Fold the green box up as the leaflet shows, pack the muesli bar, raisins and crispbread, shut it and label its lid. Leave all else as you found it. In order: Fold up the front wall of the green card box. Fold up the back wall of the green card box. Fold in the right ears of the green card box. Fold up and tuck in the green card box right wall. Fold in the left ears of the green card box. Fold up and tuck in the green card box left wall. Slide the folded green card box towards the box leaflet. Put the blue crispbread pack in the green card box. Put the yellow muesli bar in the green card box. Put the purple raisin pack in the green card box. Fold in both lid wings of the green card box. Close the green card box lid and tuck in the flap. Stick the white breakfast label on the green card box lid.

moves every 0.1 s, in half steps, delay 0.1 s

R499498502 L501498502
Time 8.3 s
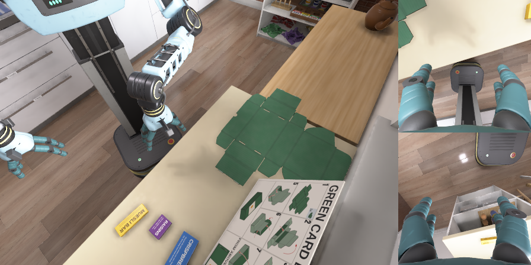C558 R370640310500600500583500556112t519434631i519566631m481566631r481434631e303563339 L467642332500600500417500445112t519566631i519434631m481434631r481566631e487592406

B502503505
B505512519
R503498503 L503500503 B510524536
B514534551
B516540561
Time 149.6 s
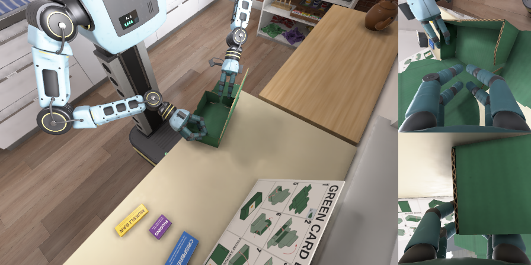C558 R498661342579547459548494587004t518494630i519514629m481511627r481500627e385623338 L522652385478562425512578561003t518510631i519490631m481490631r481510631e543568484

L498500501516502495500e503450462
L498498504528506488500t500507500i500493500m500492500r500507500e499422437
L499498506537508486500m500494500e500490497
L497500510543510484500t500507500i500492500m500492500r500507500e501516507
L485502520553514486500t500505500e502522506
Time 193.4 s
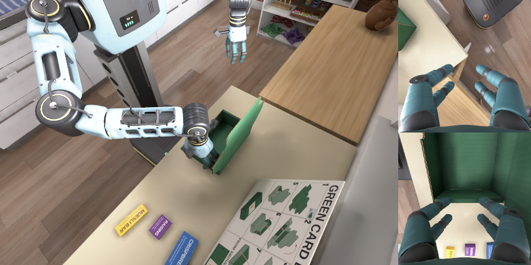C558 R497656317501600501580500440049t518468630i519532630m481533631r481468631e421591316 L535638425502599487479514597039t519528631i519472631m481473631r481528631e534565506

Ri500501501
Rt500499501
R496522498
R496510498t501499502i500501502
R494496499t501497502i500503502m500501500r500498500
R488478497e491484492
R476462496497498500500t501493501i500507501m500505500r500495500
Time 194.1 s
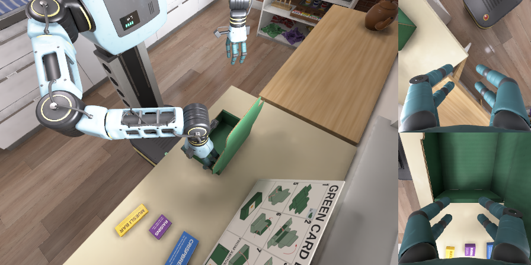C558 R497655317500600501580501440050t519467632i519533631m481533631r481467631e421590315 L535639424502599487479513597039t519528631i519472631m481473631r481528631e534565506

R455450492497496500500t500496499i500505500 L495498504499500498500
R440450489t499495499i500505499m500506500r500494500 L495498504
R433456486500496500500t499498499
R439464487501496502500m500503500
R459478489
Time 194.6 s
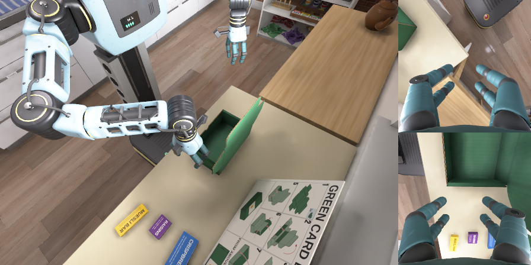C558 R486645314501600500581499442063t518460631i519540631m481539631r481461631e408585311 L535638425503599486479514597039t519528631i519472631m481473631r481528631e534566506

hold
hold
hold
B500499500
B504492500
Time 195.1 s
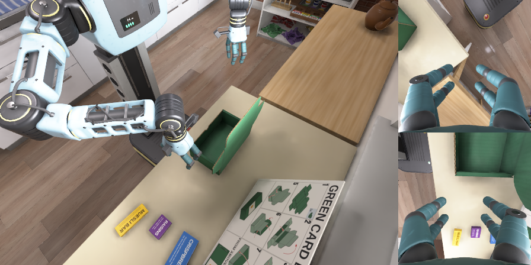C558 R483644313500600500582500442064t518460631i519540631m481540631r481460631e406584311 L535639424503599486479514597039t519528631i519472631m481473631r481528631e534566506

B511479500
R496502495 B517465501
B522456501
B523453500
B522456500
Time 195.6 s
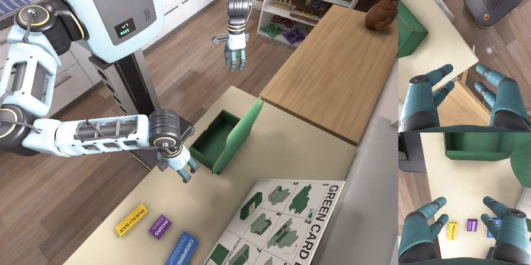C558 R479644295500600500582500442064t518460631i519540631m481540631r481460631e402584291 L531639407503599487479514597039t519528631i519472631m481473631r481528631e530565485

B517464500
B511478500
hold
hold
hold
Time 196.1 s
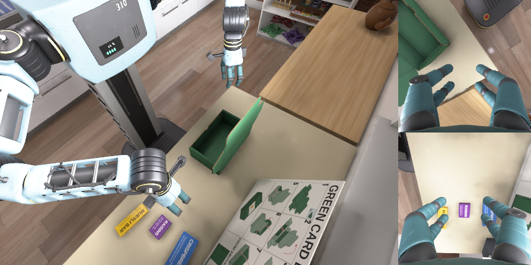C558 R476644281500600500582500442064t518460631i519540631m481540631r481460631e400584279 L528638392503599487479514597039t519528631i519472631m481473631r481528631e527566475

hold
hold
hold
hold
hold
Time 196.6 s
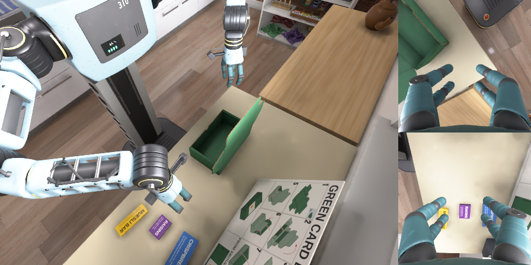C558 R476644282500600500582500442064t518460631i519540631m481540631r481460631e400584279 L528639393503599487479514597039t519528631i519472631m481473631r481528631e527566475

hold
R498506501e503508500 L498506501e500506497
R497522500e503522500 L497520500e500522497
R498538501e503540500 L497538500e500538497
R498546501e503550500 L498548501e502550499
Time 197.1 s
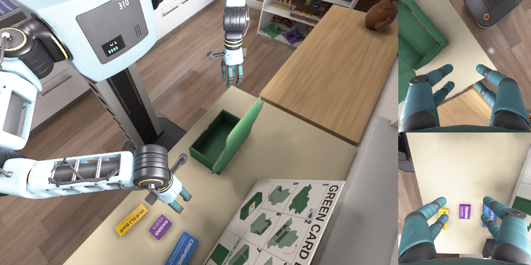C558 R476646282500600500582500443064t518460631i519540631m481540631r481460631e400588279 L528641393503599486479514597039t519528631i519472631m481473631r481528631e527569475

R498546501e503550500 L498546501e502548499
R498534501e503536500 L498534501e502536499
L498516501
hold
hold
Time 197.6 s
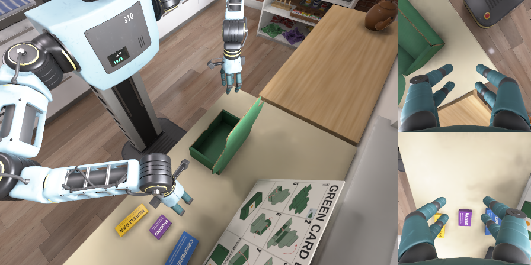C558 R476654282500600500582500443064t518460631i519540631m481540631r481460631e400594279 L528649393503599486479514597039t519528631i519472631m481473631r481528631e527576475

R503508478500498500500t500499500m500501500r500499500
R507516451500496500500t500498500i500501500m500502500r500498500
R510524426500494500500
R513526413500494500500t500498500i500502500m500502500r500498500
R514528408499494498500
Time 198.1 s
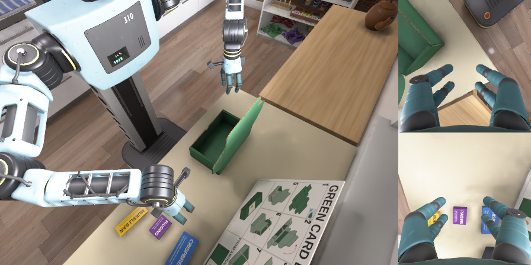C558 R478656275500600501583501444066t518459631i519540631m481541631r481459631e401595280 L528649393503599486479514597039t519528631i519472631m481473631r481528631e527576475

R514528408499494498500i500502500m500502500r500498500
R513528410497494500500t500499500
R513526416497494500500t500499500i500502500
R511522427m500501500
R508518443499496498500
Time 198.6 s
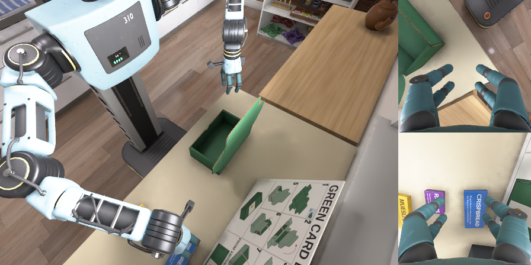C558 R481663253499600501586501448070t518457631i519543631m481543631r481457631e413597282 L528649393503599486479514597039t519528631i519472631m481473631r481528631e527576475

R506510465
hold
R499498496
R497498500497500500500
hold
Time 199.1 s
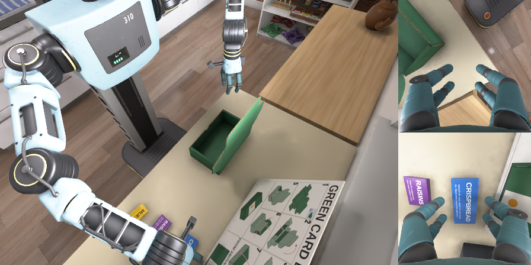C558 R482665246500600501586501450070t518457631i519543631m481543631r481457631e417597284 L528649393503599486479514597039t519528631i519472631m481473631r481528631e527576475

hold
R498514501
R500530500
R499540498500502500500
R499540498
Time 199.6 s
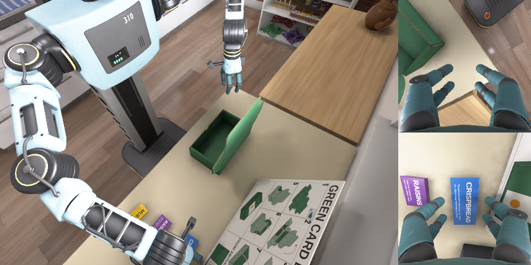C558 R482669246500600500586500450070t518457631i519543631m481543631r481457631e418599285 L528649393503599486479514597039t519528631i519472631m481473631r481528631e527576475

R499526498
hold
hold
Rt500506500i500494500m500494500r500506500
Rt500501500i500498500m500498500r500502500
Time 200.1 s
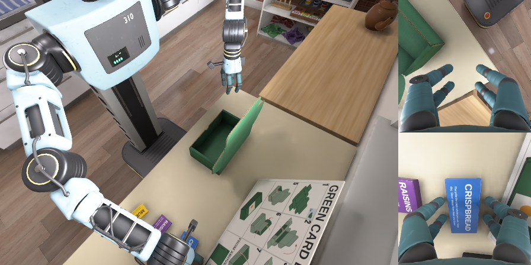C558 R482673246500600500586500449070t518457631i519543631m481543631r481457631e419601286 L528649393503599486479514597039t519528631i519472631m481473631r481528631e527576475

Rt500503500i500494500m500494500r500506500
Rt500505500i500495500m500495500r500505500
Rt500505500r500505500
Rt500505500i500495500m500495500r500505500
Rt500505500i500495500m500495500r500505500
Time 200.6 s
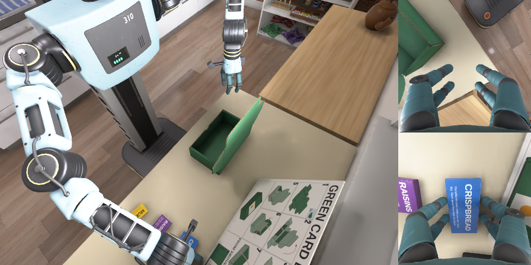C558 R482673246500600500586500449057t518464631i519537631m481536631r481464631e419601286 L528649393503599486479514597039t519528631i519472631m481473631r481528631e527576475

Rt500502500i500497500m500497500r500503500
Rt500503499i500495499m500495499r500505499
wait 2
R497476502
R495450504i500496500r500504500
R487424510e465468479
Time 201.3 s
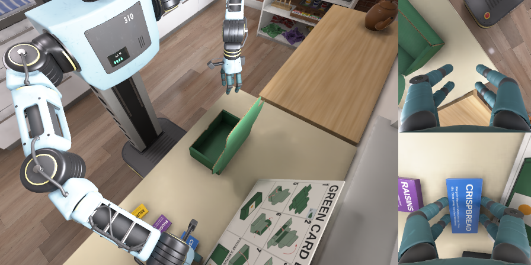C558 R482670246500600500586500449053t518466631i519534631m481534631r481466631e418599285 L528649393503599486479514597039t519528631i519472631m481473631r481528631e527576475

R476414519e450464476
R460416539500498500500e428466473
R451426561500492500500
R467450587502478499500
R494470602503466500500
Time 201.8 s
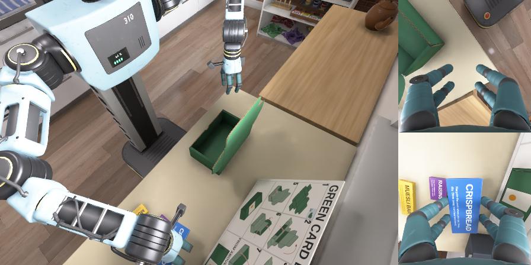C558 R475653256501600499589499454053t518466631i519534631m481534631r481466631e402593279 L528649393503599486479514597039t519528631i519472631m481473631r481528631e527576475

R515488610503458500500
R524494611501456502500
R525496610501456502500
R525494610501454502500
R525494610503454500500e535502506
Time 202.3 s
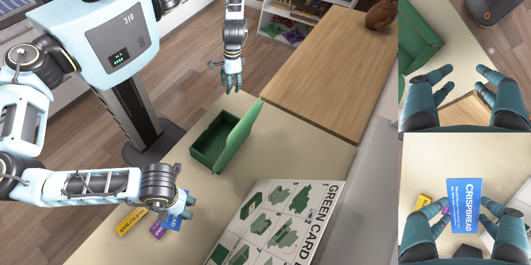C558 R480651280500600499599500485053t518466631i519534631m481534631r481466631e403594280 L528649393503599486479514597039t519528631i519472631m481473631r481528631e527576475

R527496609503454500500e539504507
R530496606503456500500e549502510
R533496604501456502500
R542496599500456500500
R551496597502456499500
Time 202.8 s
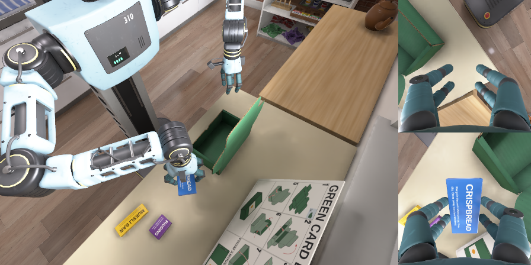C558 R488650303500600499598500521053t518466631i519534631m481534631r481466631e414595282 L528649393503599486479514597039t519528631i519472631m481473631r481528631e527576475

R559498591502458499500
R565500586502458499500
R568500584500460500500
R569498581500460500500
R569498581500460497500e579492555
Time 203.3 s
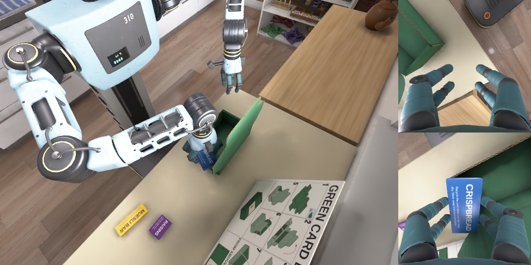C558 R503650323499600500586501551053t518466631i519534631m481534631r481466631e433596292 L528649393503599486479514597039t519528631i519472631m481473631r481528631e527576475

R567498582500460497500
R566500580500460497500
R565498579500462497500
R557498569502466499500
R547498557502472499500
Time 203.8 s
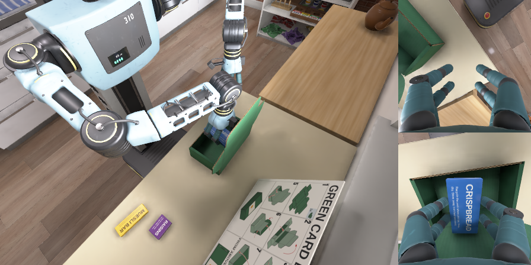C558 R518650341499600500567500574053t518466631i519534631m481534631r481466631e450594307 L528649393503599486479514597039t519528631i519472631m481473631r481528631e527576475

R527498535500482497500
hold
hold
hold
hold
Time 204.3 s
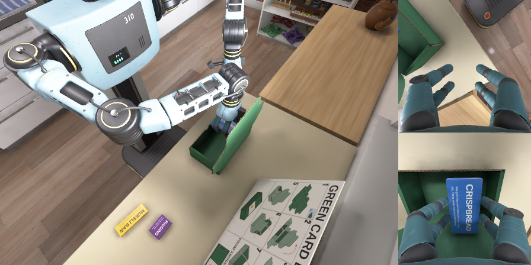C558 R522650346500600500561500580053t518466631i519534631m481534631r481466631e453594312 L528649393503599486479514597039t519528631i519472631m481473631r481528631e527576475

hold
hold
hold
R498500497
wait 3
R499518498
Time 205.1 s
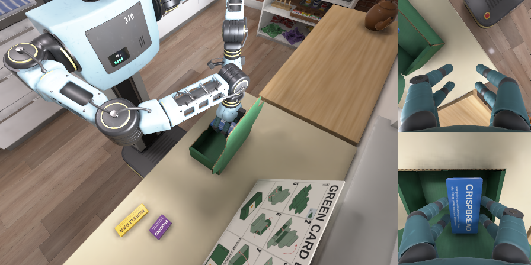C558 R522650345500600500561500579053t518466631i519534631m481534631r481466631e453594312 L528649393503599486479514597039t519528631i519472631m481473631r481528631e527576475

R500540497
R500560497
R499568498500502500500
R497568500
R496562501
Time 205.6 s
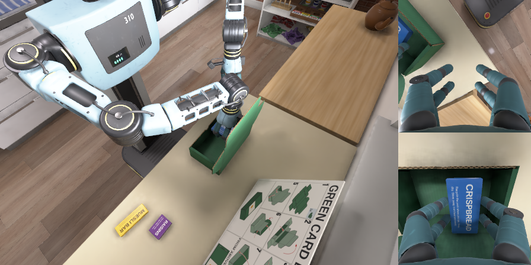C558 R522660345500600500561500579053t518466631i519534631m481534631r481466631e453598313 L528649393503599486479514597039t519528631i519472631m481473631r481528631e527576475

R496548501
R497536500
R497526500
R497520500t500501500i500497500m500497500r500503500e503502508
Ri500499500m500499500r500501500
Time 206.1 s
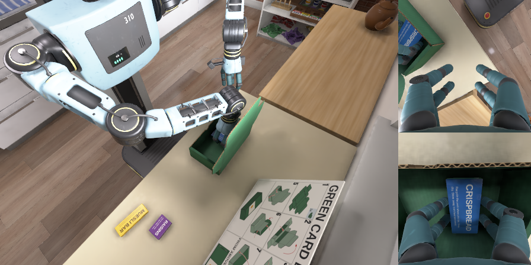C558 R522671345500600500561500579053t518466631i519534631m481534631r481466631e452603316 L528649393503599486479514597039t519528631i519472631m481473631r481528631e527576475

Rt500499500i500501500m500501500r500499500
Rt500497500i500503500m500503500r500497500
Rt500495500i500505500m500505500r500495500
Rt500494500i500506500m500506500r500494500
hold
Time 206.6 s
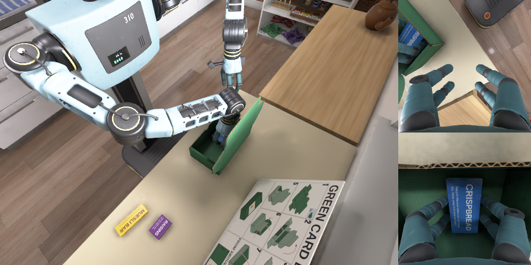C558 R522672345500600500561500579060t518462631i519538631m481538631r481462631e452603316 L528649393503599486479514597039t519528631i519472631m481473631r481528631e527576475

hold
R497498500
R497486500
R497474500
R498462501
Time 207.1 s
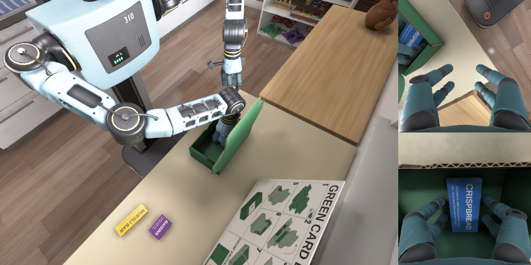C558 R522670345500600500561500579067t518459631i519541631m481541631r481459631e452602315 L528649393503599486479514597039t519528631i519472631m481473631r481528631e527576475

R497454500
R497442500
R497430500
R497422500
R495424497t500502500i500498500m500498500r500502500
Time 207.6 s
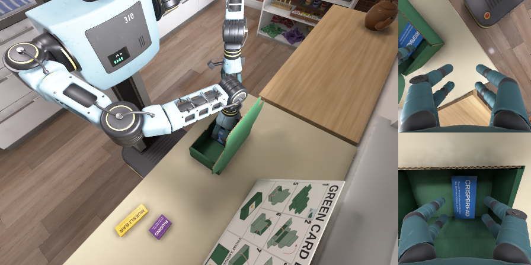C558 R522657345500600500561500579067t518459631i519541631m481541631r481459631e452597313 L528649393503599486479514597039t519528631i519472631m481473631r481528631e527576475

R475446479500512500500t500501500i500499500m500499500r500501500
R452472459500524500500e468490446
R433492441500536500500t500504500i500494500m500494500r500506500
R423498431501540502500t500503500i500497500m500497500r500503500
R417500428501544502500t500504500i500495500m500494500r500505500
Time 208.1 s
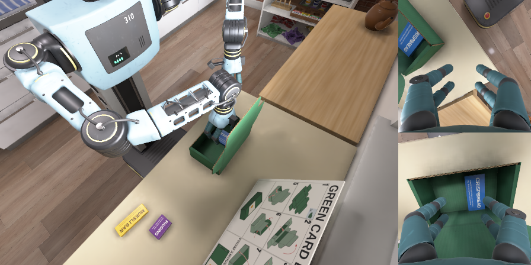C558 R512650336501600500575499566060t518462631i519538631m481538631r481462631e444595300 L528649393503599486479514597039t519528631i519472631m481473631r481528631e527576475

R417500428500544503500t500501500i500499500m500499500r500501500
R417500428500544503500
R417502428501544502500t500501500i500499500m500499500r500501500
R417500428501544502500t500504500i500494500m500494500r500506500e413498451
R419500426501544502500t500501500i500499500m500499500r500501500e413492457
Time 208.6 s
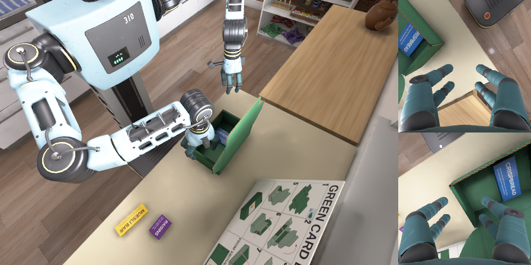C558 R495650319501600500593499537055t518464631i519535631m481535631r481465631e425596287 L528649393503599486479514597039t519528631i519472631m481473631r481528631e527576475

R420504428500544503500t500504500i500494500m500494500r500506500
R420508431500544503500t500501500i500501500m500501500r500499500
R422512434498544501500
R425516437500544500500t500499500i500502500r500498500
R428520437500544500500
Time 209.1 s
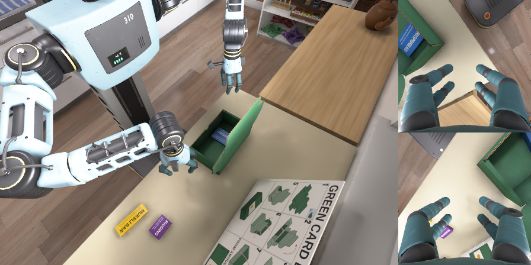C558 R477652304501600500600499504051t518467631i519534631m481533631r481466631e404595280 L528649393503599486479514597039t519528631i519472631m481473631r481528631e527576475

R429522439501544502500
R429524439500544503500
R430524440498544501500
R430524440498544501500
R431524442500544500500
